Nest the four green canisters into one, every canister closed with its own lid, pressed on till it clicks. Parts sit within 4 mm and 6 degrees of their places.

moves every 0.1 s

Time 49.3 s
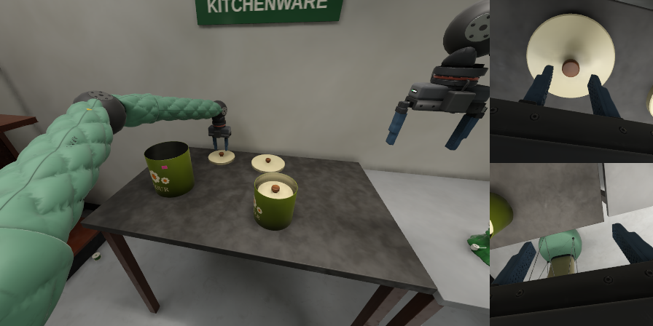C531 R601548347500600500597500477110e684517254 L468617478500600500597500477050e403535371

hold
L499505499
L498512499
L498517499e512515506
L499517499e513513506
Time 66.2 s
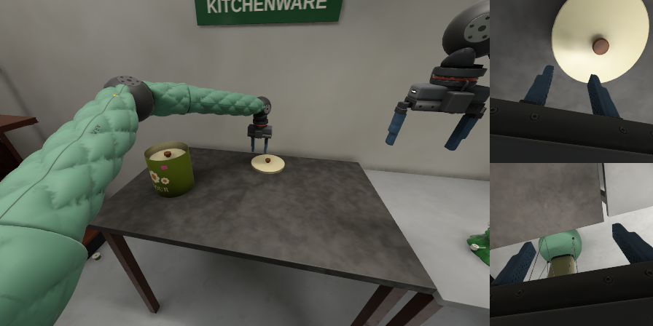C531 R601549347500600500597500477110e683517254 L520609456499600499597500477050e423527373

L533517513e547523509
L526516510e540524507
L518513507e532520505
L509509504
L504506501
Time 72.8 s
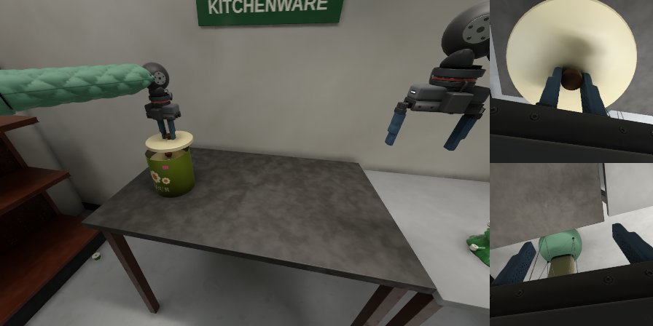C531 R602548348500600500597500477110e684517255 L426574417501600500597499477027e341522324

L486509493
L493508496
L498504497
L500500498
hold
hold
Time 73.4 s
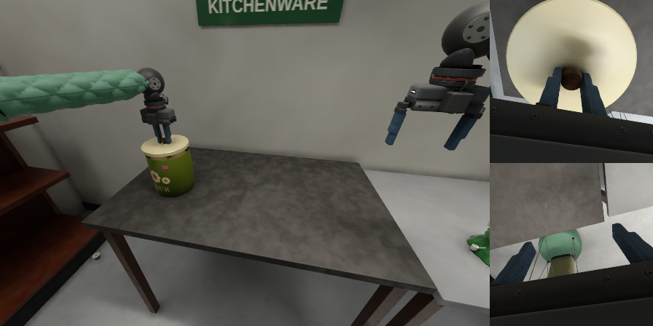C531 R602548348500600500597500477110e684517255 L423578416500600500597500477027e337525322

hold
L501498499
L502498499
hold
L502498499
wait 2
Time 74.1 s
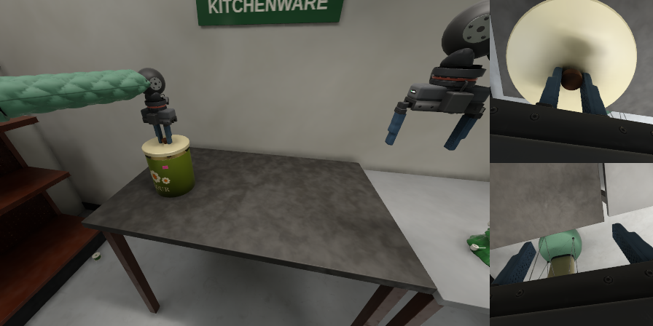C531 R602548348500600500597500477110e684517255 L423578416500600500597500477027e338525322

L500502498
L500506498
L500508499
L501507499
L501506499
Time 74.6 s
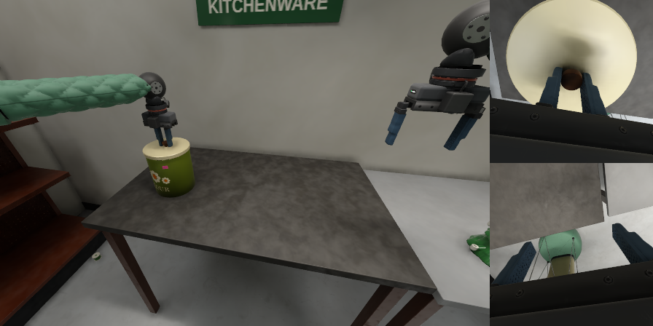C531 R602548348500600500597500477110e684517255 L423581416500600500597500477027e337527322

L500505499
L500504499
L501504498
L501506498
L501507499
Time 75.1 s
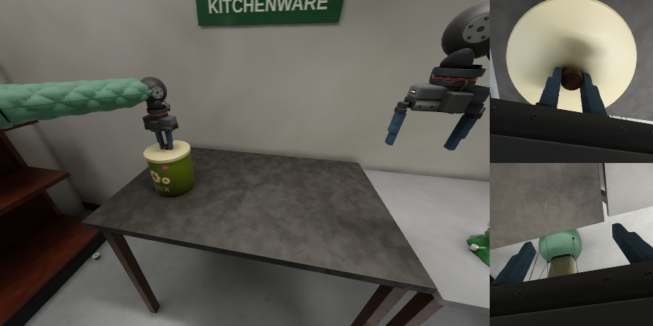C531 R602548348500600500597500477110e684517255 L423584416500600500597500477027e337528322

L500510499e505499506
L500512499
hold
hold
L500506499
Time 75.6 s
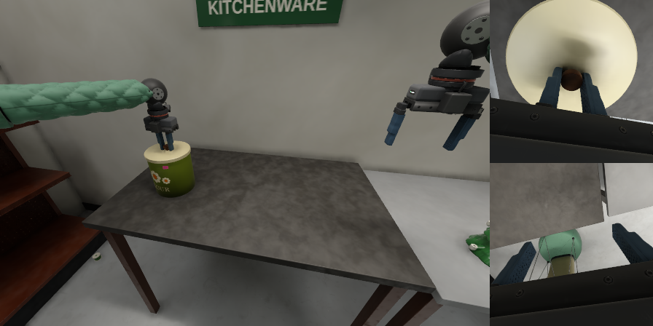C531 R602548349500600500597500477110e684517256 L423585417500600500597500477027e337527323

L500502499
L500498499
L500496499
L500495499
hold
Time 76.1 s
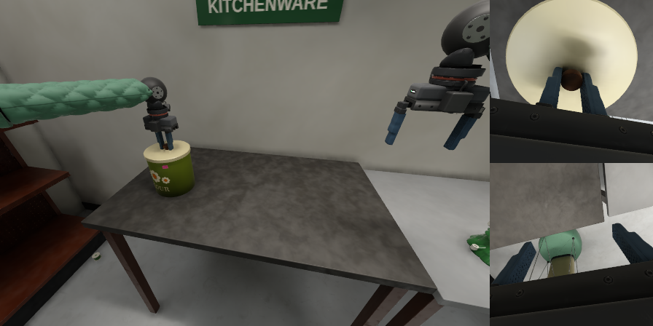C531 R602548348500600500597500477110e684517255 L423585416500600500597500477027e337527322

L501495498
hold
hold
L501497498
L501498498500500500523
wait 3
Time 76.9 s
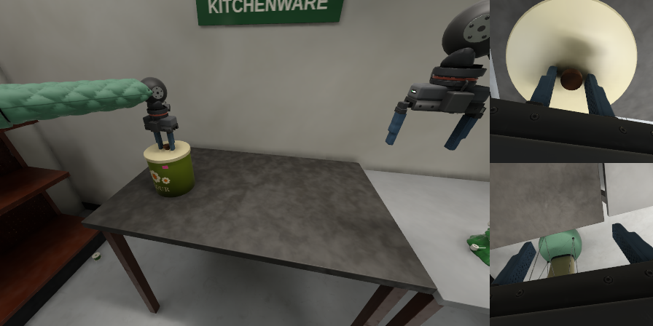C531 R602548348500600500597500477110e684517255 L423585416500600500597500477041e337527322

hold
hold
L500498499
L500490499
L501480499500500500540
L501468498500500500540e507487504
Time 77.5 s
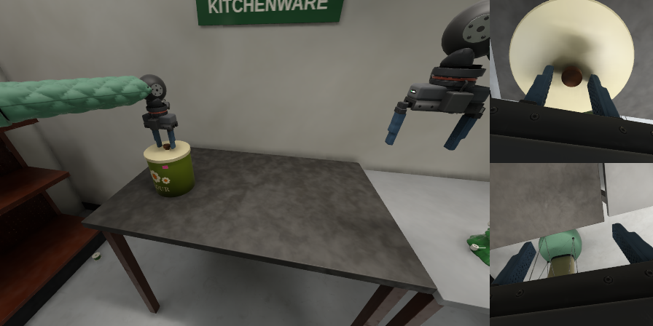C531 R602548348500600500597500477110e684517255 L423581416500600500597500477050e338527322

L501460497500500500540
L501456491501500500540
L502458485500500500525
L503463476
L504470471e498492493
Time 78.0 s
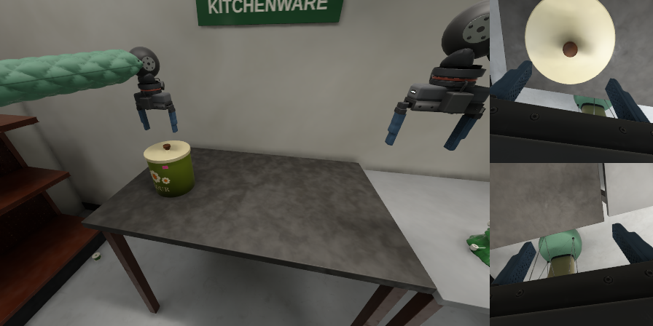C531 R602548348500600500597500477110e684517255 L424562411501600500597499477110e337522319

L504478470e496494491
L504485472
L503491479
L501494486
L501496493
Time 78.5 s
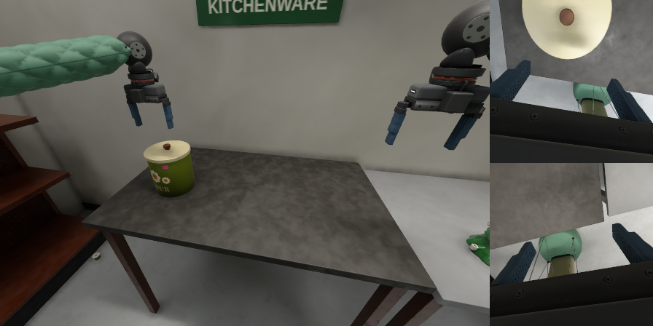C531 R602548348500600500597500477110e684517255 L425555399500600500597500477110e333521314

L501498497
hold
hold
hold
hold
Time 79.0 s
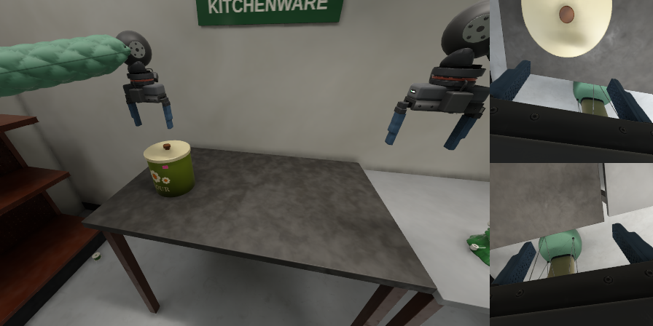C531 R602548348500600500597500477110e684517255 L425555399500600500597499477110e333522314

hold
hold
hold
hold
hold
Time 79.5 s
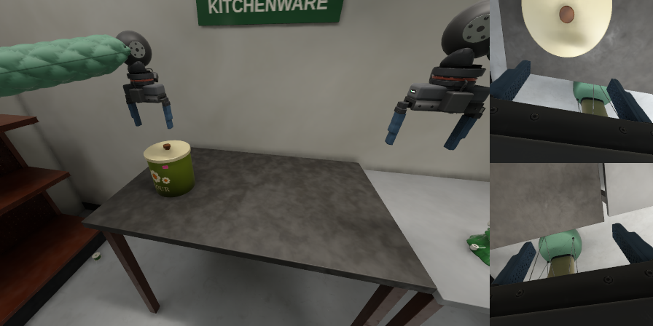C531 R602548348500600500597500477110e684517255 L425555399501600500597499477110e333522314

done
